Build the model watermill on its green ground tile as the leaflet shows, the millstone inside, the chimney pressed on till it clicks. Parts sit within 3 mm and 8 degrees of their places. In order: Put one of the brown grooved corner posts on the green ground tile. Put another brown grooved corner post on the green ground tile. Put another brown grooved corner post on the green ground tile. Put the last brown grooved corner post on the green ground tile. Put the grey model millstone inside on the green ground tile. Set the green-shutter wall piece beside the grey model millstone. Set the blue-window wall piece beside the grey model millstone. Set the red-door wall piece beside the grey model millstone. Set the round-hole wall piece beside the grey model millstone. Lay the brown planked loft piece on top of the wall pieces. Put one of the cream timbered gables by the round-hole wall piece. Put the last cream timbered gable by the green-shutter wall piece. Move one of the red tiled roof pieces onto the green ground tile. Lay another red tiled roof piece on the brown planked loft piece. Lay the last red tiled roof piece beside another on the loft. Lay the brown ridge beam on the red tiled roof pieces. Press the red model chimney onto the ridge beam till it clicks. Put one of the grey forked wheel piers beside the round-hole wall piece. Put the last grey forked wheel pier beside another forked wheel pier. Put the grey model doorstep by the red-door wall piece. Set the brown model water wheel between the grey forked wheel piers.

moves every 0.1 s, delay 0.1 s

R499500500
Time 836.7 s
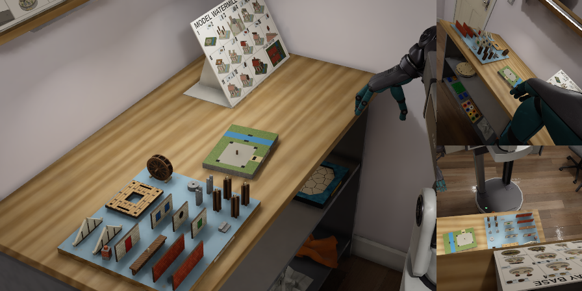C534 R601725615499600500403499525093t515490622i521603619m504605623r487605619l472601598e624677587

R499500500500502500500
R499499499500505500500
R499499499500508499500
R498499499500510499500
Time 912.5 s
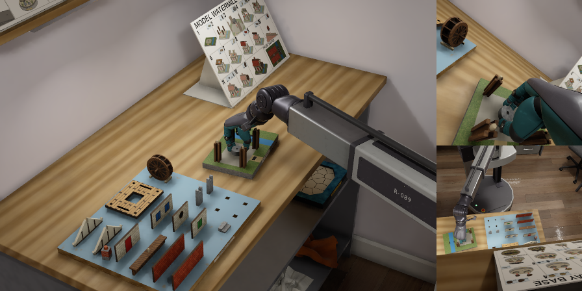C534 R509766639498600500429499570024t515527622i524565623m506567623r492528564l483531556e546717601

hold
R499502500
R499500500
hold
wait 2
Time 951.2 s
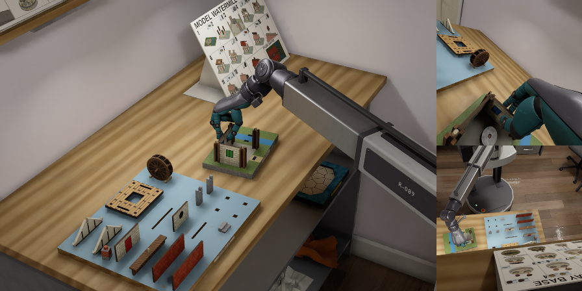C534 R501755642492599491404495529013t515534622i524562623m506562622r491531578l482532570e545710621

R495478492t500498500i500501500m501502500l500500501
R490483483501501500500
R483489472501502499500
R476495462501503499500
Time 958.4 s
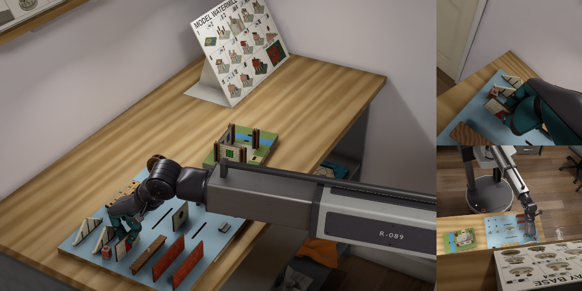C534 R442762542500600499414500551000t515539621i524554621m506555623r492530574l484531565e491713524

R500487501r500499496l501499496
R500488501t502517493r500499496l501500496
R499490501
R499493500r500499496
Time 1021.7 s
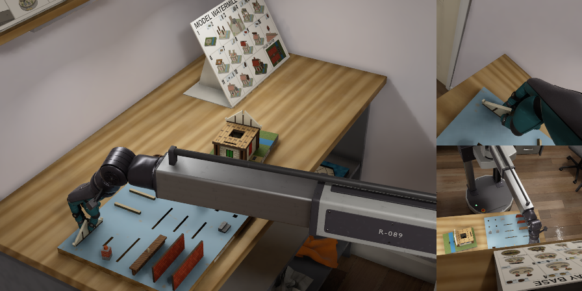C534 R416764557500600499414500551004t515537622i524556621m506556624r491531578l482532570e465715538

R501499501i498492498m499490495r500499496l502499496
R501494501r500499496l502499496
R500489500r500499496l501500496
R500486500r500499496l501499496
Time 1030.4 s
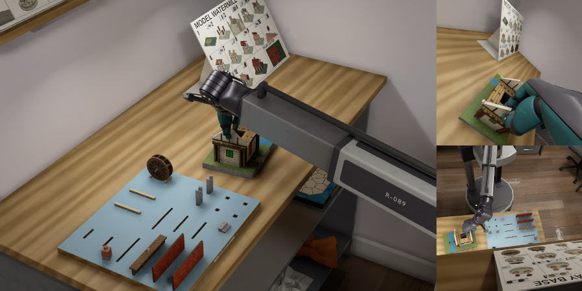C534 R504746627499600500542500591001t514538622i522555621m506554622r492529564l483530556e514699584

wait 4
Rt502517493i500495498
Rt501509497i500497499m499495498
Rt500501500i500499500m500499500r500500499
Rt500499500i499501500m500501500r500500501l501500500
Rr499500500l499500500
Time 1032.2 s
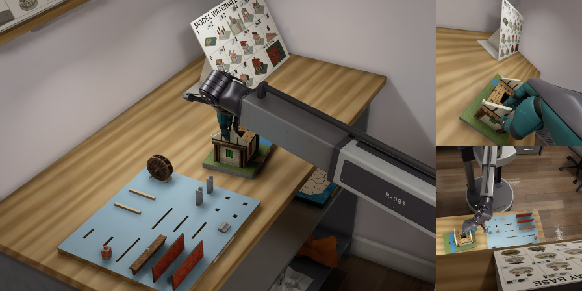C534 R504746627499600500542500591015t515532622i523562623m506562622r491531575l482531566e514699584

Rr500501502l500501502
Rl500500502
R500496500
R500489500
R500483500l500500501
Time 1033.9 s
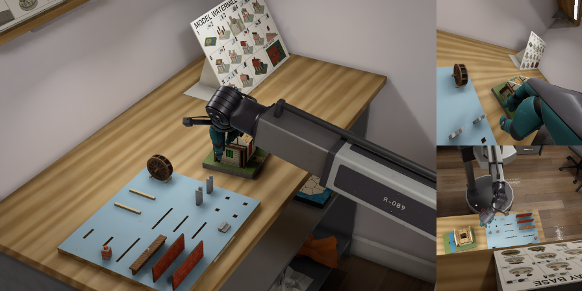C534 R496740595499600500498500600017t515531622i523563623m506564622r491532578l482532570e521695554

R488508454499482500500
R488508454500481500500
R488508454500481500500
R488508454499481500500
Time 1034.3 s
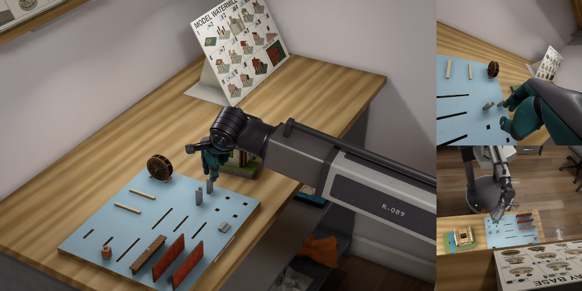C534 R491743575499600500472499596017t515531622i523563623m506564622r491532578l482532570e524698538

R488508454499481500500
R488508455499482500500
R488508454499482500500
R488508454499481500500
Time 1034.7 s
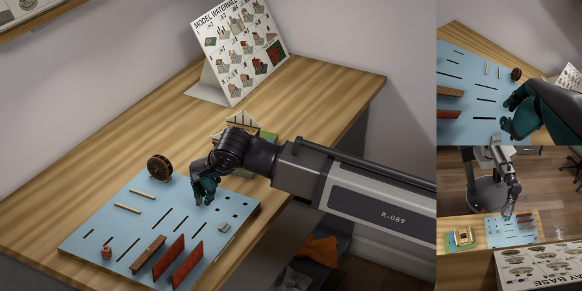C534 R486746556500600500447500585017t515531622i523563623m506564622r491532578l482532570e527701525

R488508455499481500500
R488508455499482500500
R488509456499482500500
R489509461498484500500
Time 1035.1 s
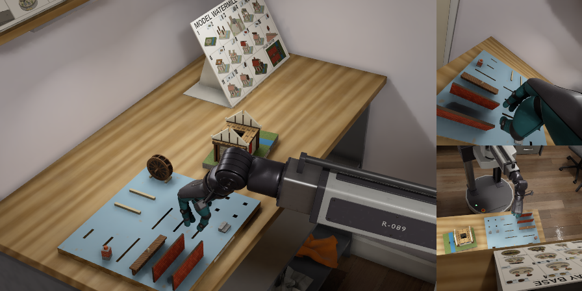C534 R481750537500600500426500568017t515531622i523563623m506564622r491532578l482532570e528703513

R491508469498487500500
R494508480499491500500
R497509490
R498508497
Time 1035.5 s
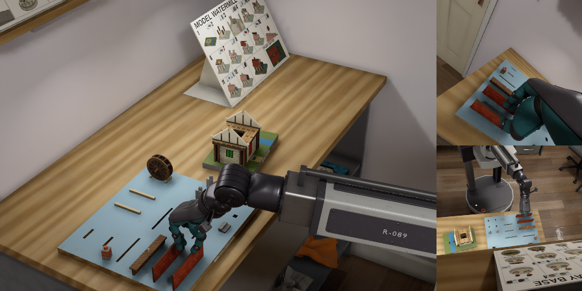C534 R478753523500600500415500552017t515531622i523563623m506564622r491532578l482532570e527706506

R499505500
R499503501
hold
hold
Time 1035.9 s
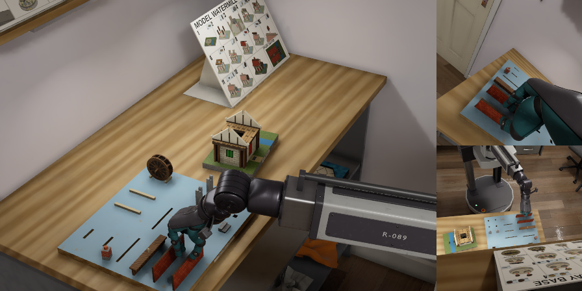C534 R478755522500600499414500551017t515531622i523563623m506564622r491532578l482532570e527708506

R500500501
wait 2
R499500501500499500500
R499500502
hold
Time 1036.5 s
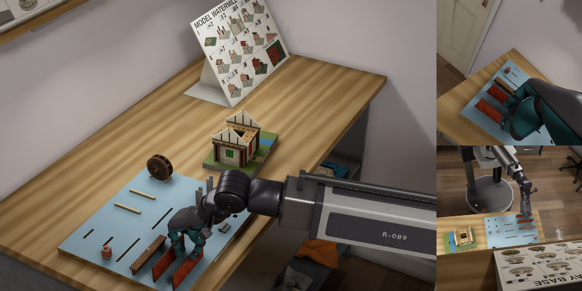C534 R478756522500600499414500551017t515531622i523563623m506564622r491532578l482532570e527708506

R500500501
hold
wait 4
R500507502
R500513503
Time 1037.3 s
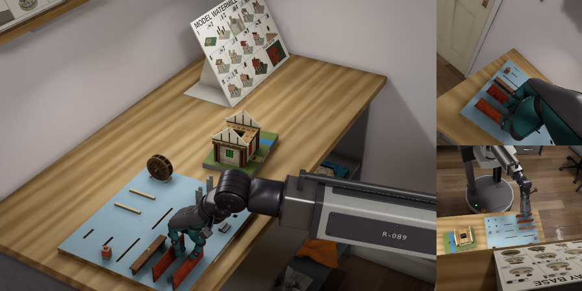C534 R478756522500600499414500551017t515531622i523563623m506564622r491532578l482532570e527708506

R500515502
R500513501
R500508500
hold
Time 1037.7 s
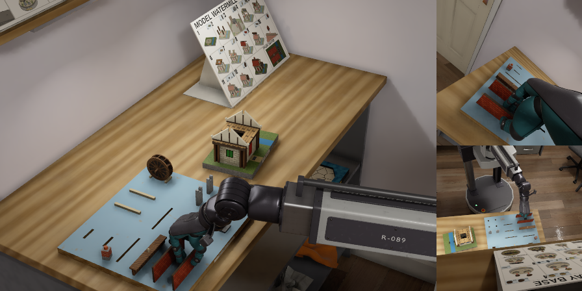C534 R478761523500600499414500551017t515531622i523563623m506564622r491532578l482532570e527712506

hold
Rt500501500i500497499m500499500
Rt500504501i500494499m500496501
Rt500504500i500496499m500496500
Rt500505500i500499500m500495500
Rt500505500i500499500m500495500
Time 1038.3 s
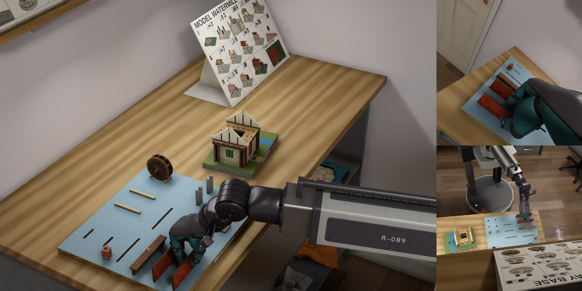C534 R478762522500600499414500551011t515534622i523559622m506561623r491532578l482532570e528713506

Ri500496499m500495500
Rt500504500m500495500
Rt500505500i500496499m500495500
Rt500500499i500496499m500500499
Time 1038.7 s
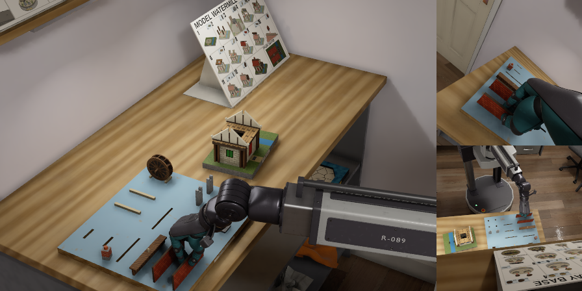C534 R478762522500600499414500551003t515538622i524556621m506556623r491532578l482532570e528713506

Rt501507497i499498500m500497498r500499499
Rt502514494i499496499m499493496r500499496l501500497
Rt502520491i498494498m499491496l502499496
R500499501r500499496
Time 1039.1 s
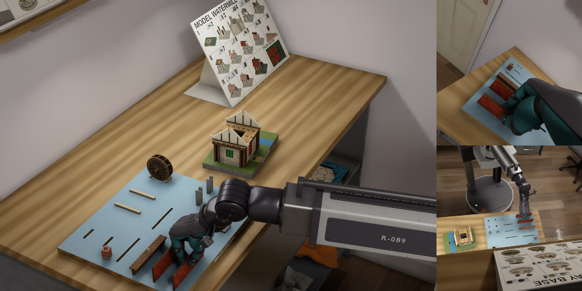C534 R478762522500600499414500551001t515539622i523555621m507555623r492531577l482532569e528713506

R500495501t502518492i498493497m499491495r500499496l502499496
R499490501r500499496l501499496
R499487501r500499496
R499487501i499492498m500491496r500499496l501499496
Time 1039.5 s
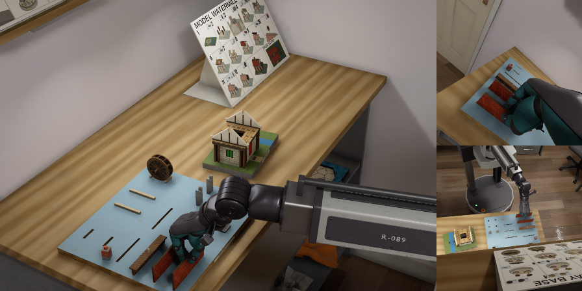C534 R478760523500600499414500551000t515540622i523555621m506555622r492530573l483530564e528711506

R500490501r500499496l501500497
R499494501
R499496501t502517493r500499496l500501498
hold
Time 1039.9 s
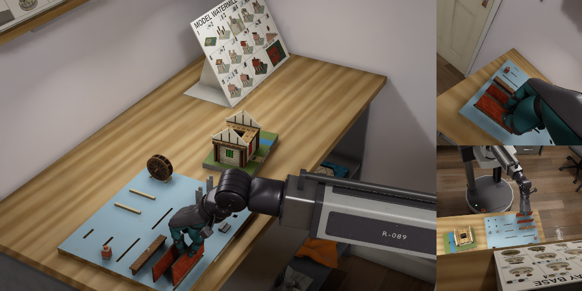C534 R478755523500600499414500551000t515540622i523555621m507555623r492529569l484530560e527708506

R500499500r500500496l500501498
hold
hold
Rr500500497
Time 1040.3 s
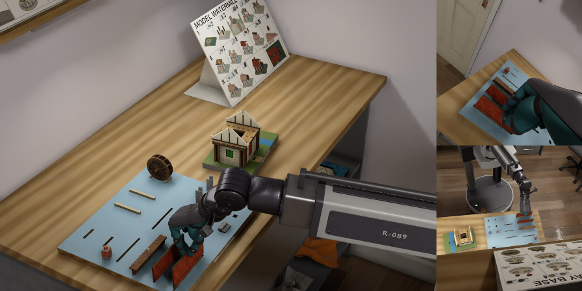C534 R478755522500600499414500551000t515539622i523554621m507554623r492529566l483531557e528707506

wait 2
R500493504500500501500
R500486509501500502500
R501483520502500504500
R503483531503500506500
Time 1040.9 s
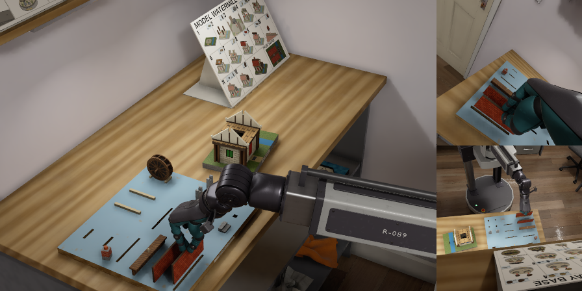C534 R478752524499600500414499551000t515539622i523554621m507554623r492529564l483531557e528705507

R504485543504499508500
R505488549505499510500
R506491552506499510500
R507491553506499511500
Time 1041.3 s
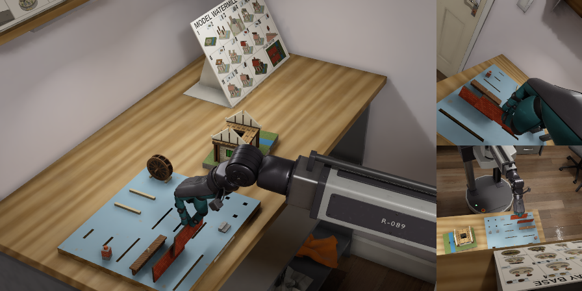C534 R479746537490599504414489550000t515539622i523554621m507554623r492529564l483531557e534703518

R507492553506499511500
R508492554506499511500
R509491554506499511500
R510491552506500511500
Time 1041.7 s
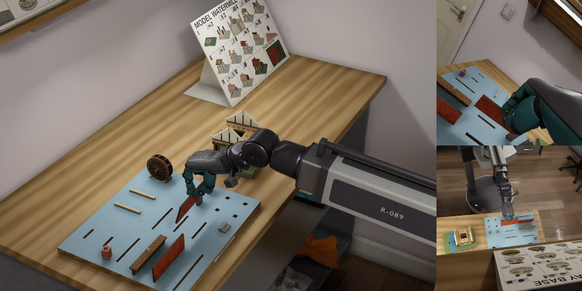C534 R482742560474596512416472546000t515539622i523554621m507554623r492529564l483531557e542706534

R511492552506500511500
R512493552506499511500
R513492552507499511500
R515491552507499511500
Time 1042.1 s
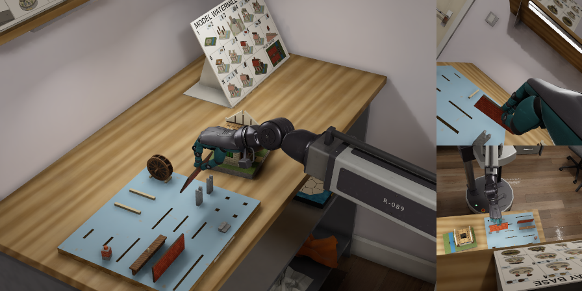C534 R486738584458588520422453542000t515539622i523554621m507554623r492529564l483531557e549709550

R517492551506499511500
R518493550506500511500
R519492550506500511500
R520493549506499510500
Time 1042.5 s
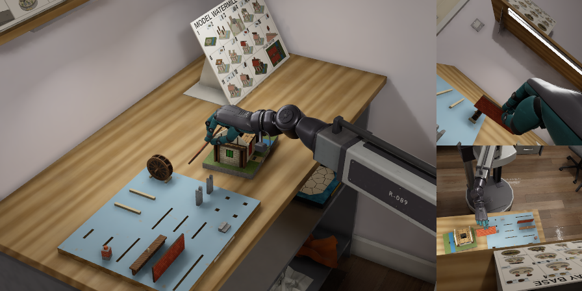C534 R493733606444578527430438536000t515539622i523554621m507554623r492529564l483531557e558713567

R521493549506499510500
R521494548506499511500
R518499543505499510500
R515504537504500508500
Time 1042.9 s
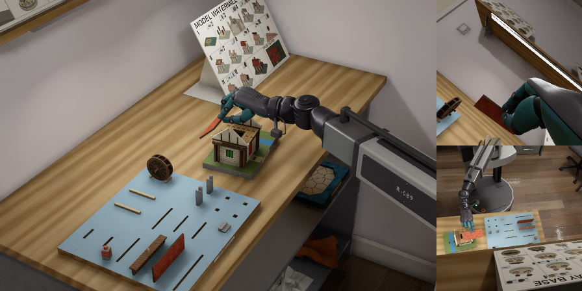C534 R502730627433567532440426529000t515539622i523554621m507554623r492529564l483531557e566718585

R511510527503500506500
R506515516502500504500
R502514507
R500512502t503518492i499494498
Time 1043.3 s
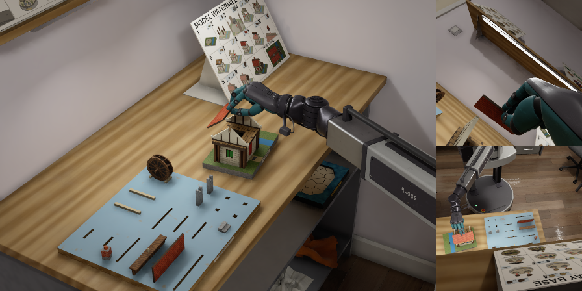C534 R507733639427559534447419525000t515539622i523554621m507554623r492529564l483531557e571725596

R499507500
R499504499
R499502499
hold
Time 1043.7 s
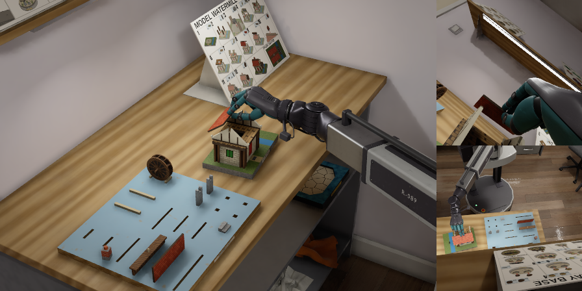C534 R507736640426558535447419525000t515539622i523554621m507554623r492529564l483531557e571728597

hold
hold
hold
hold
hold
R499500499
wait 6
R499501500
R499503500500499500500
R499505500
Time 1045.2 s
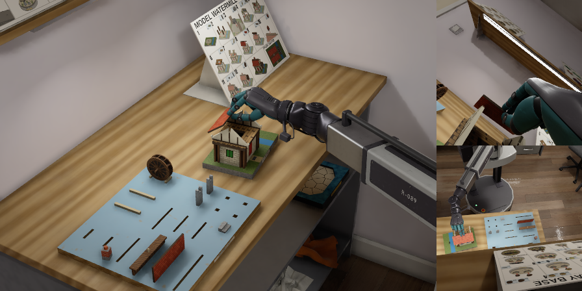C534 R507737639427558535447419525000t515539622i523554621m507554623r492529564l483531557e571729596

R499506501
R498506500499500499500
R498506500499499499500
R499505500
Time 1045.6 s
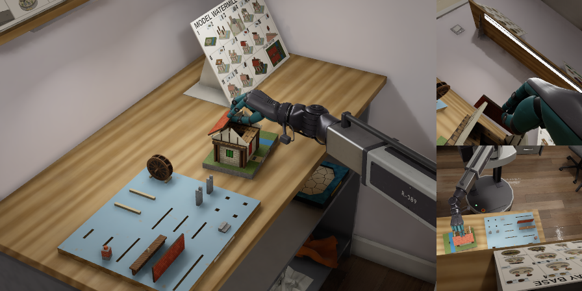C534 R507739639426558534447419525000t515539622i523554621m507554623r492529564l483531557e571730597

hold
R499502500
R499503499
R499503499
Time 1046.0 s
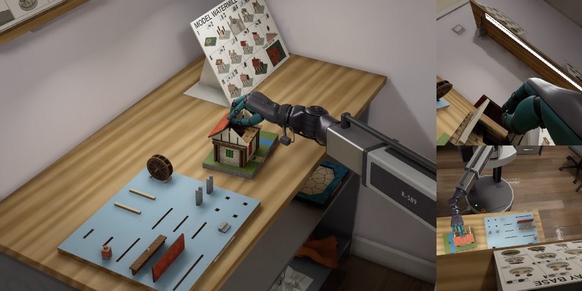C534 R507741640426559533446419525000t515539622i523554621m507554623r492529564l483531557e571731597

R499502500
R499502500
hold
hold
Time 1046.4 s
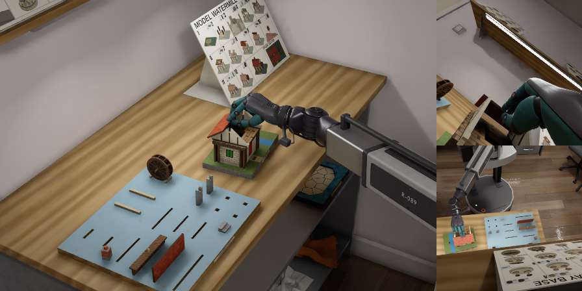C534 R507742639426559533446419525000t515539622i523554621m507554622r492529564l483531557e571732597

R499500500
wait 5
Rt502511496i500497499m499494498r500500499
Rt500502500i500499500m500499500r500500499
Rt500499500i500501500m500501500r499500500
Rr499500500
Rt500500499i500501500m500501499r500500499
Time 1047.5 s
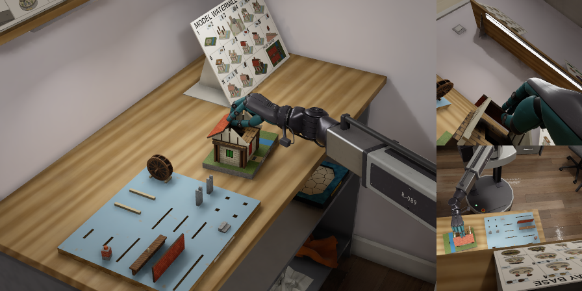C534 R507742639426559533446419525003t515537623i524555621m507556623r492529565l483531557e571732597

Rt500499499i500501500m500501499r500500499
Rt500496500i500504501m500504500
Rt500494499i500507501m500506500r500500503l500500502
Rt500496500r499502506l500500509
Rr499502509l500500507
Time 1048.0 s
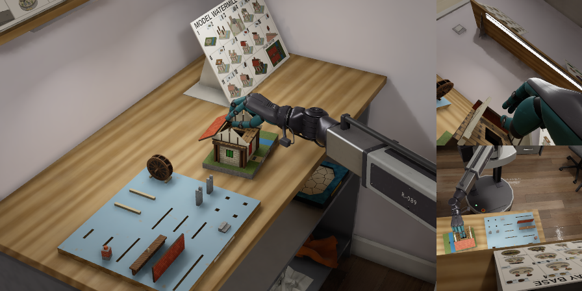C534 R507742639426559533446419525012t515533622i524561623m507561623r492528566l483531558e571732597

Ri500501500r500501505l499501509
Rr500501503
Rr500501503l500501506
hold
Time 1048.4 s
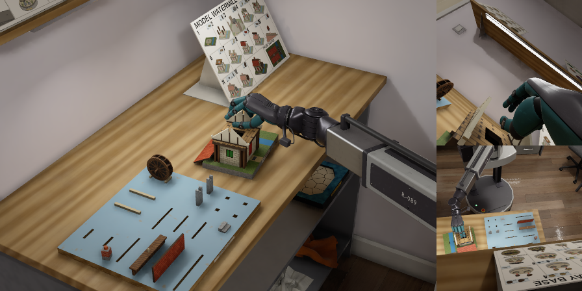C534 R507742639426559533446419525015t515532622i524563623m507562622r492530574l482531567e571732597

Rr500501503
Rl500501502
R502498498
R507493496
R510487495
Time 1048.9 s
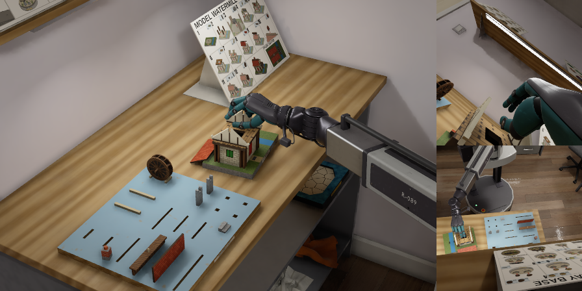C534 R507741639426559533446419525015t515532622i524563623m507562622r492532578l482532570e571732597

R508483496
R503481495499500499500i500501500m499501500
R497483492499500498500
R492487483498501496500
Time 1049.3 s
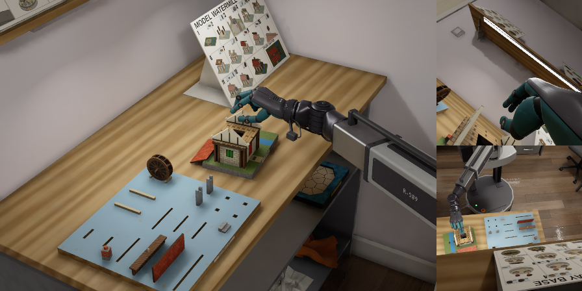C534 R511735637427560533446420525015t515532622i524563623m507562622r492532578l482532571e574726595

R487494472497501494500
R483499462496501492500
R480505456495501490500
R479508452495501489500
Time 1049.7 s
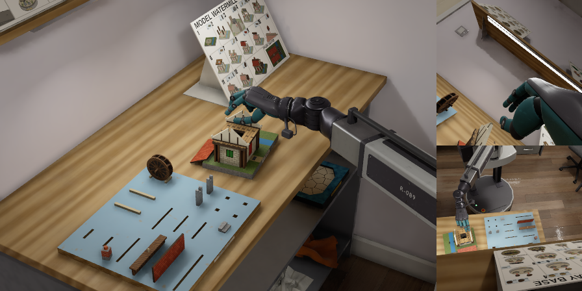C534 R506732626432567531440426529016t515532622i524564623m506563622r492532578l482532571e570719585

R478508451495501489500
R478509450494501489500
R478510451494501489500
R479509452494501489500
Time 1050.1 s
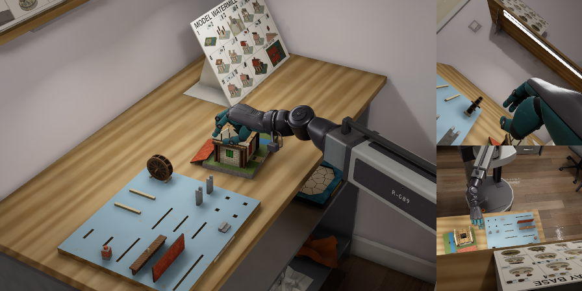C534 R498736606444579526430438536016t515532622i524564623m506563622r492532578l482532571e562715567

R478509452494501489500
R479510453494501489500
R478510452494501489500
R478509452495501489500
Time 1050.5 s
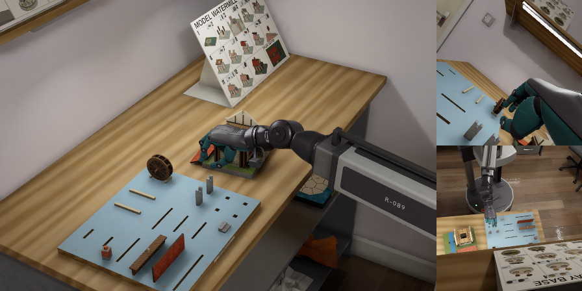C534 R491740588456587521423451541016t515532622i524564623m506563622r492532578l482532571e552711551

R478509452495501489500
R479510452494501489500
R478510452494501489500
R478510452494501489500
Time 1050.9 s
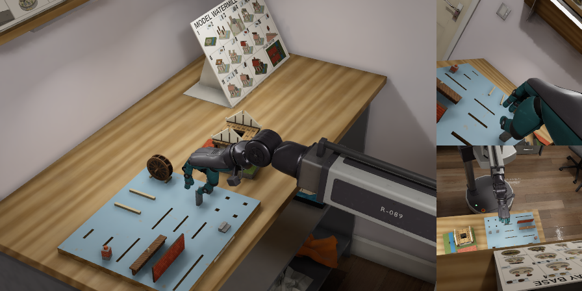C534 R481745565472595513417469546016t515532622i524564623m506563622r492532578l482532571e541709536

R478510453494501489500
R478511453494501489500
R479511454494501489500
R481511459495501491500
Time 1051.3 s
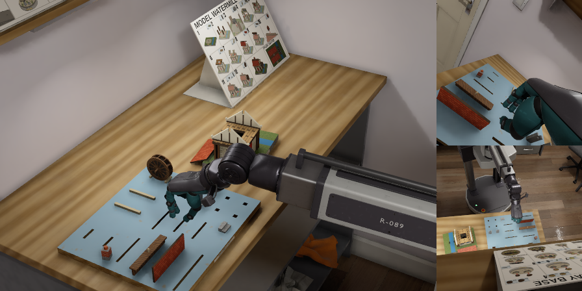C534 R474749547486599507414484549016t515532622i524564623m506563622r492532578l482532571e527707522

R486510468496500493500
R491509480497500495500
R495509491498500497500
R498508497
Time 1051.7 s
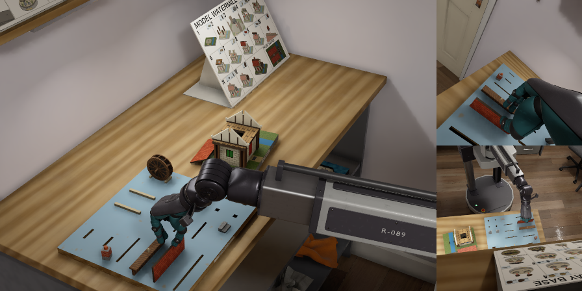C534 R467754530499600500414499551016t515532622i524564623m506563622r492532578l482532571e517707512

R499505500
hold
R500501501
hold
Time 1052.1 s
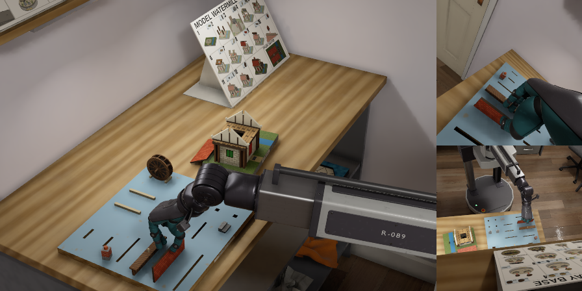C534 R467756529500600500414500551016t515532622i524564623m506563622r492532578l482532571e516708512

hold
hold
hold
hold
R500500502
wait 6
R500506500
